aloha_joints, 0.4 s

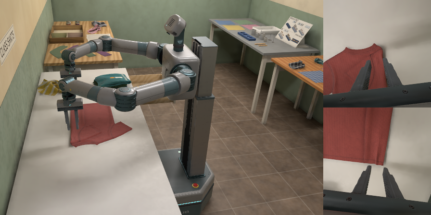R joints 94 28 -93 77 93 -90 -42, 713 -188 887, 0 -1 -100, 100 0 0, 34. L joints 94 35 -93 79 93 -90 -45, 708 248 886, 0 0 -100, 100 1 0, 34. Torso joints 608. Base. Camera 599 1710 1805, -23 -84 -49, -97 24 4
[1.641, 0.607, -1.627, 1.375, 1.630, -1.569, -0.793, 0.27, 1.636, 0.497, -1.618, 1.341, 1.625, -1.575, -0.729, 0.27, 0.608, 0.000, 0.000, 0.000]

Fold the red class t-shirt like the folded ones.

[1.687, 0.704, -1.607, 1.731, 1.661, -1.595, -0.532, 0.27, 1.683, 0.602, -1.608, 1.622, 1.664, -1.595, -0.553, 0.27, 0.609, 0.000, 0.000, 0.000]
